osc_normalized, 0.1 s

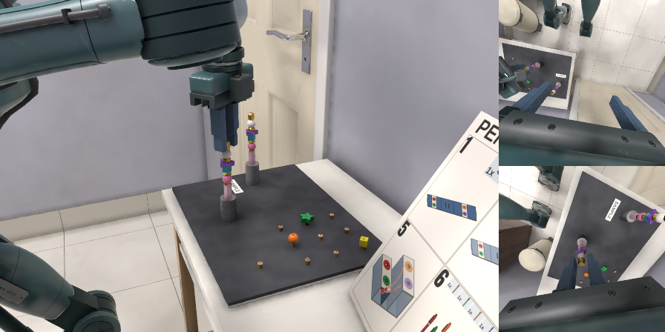R 439 -63 925, 0 -1 -100, 78 62 -1, 20. L 384 161 1130, 0 0 -100, 0 100 0, 110. Base. Camera 261 -740 1210, 28 86 -43, 95 -32 -3

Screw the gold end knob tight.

[0.000, 0.000, 0.000, 0.007, 0.000, 0.304, 0.63, 0.000, 0.000, 0.000, 0.000, 0.000, 0.000, -1.00, 0.000, 0.000, 0.000]
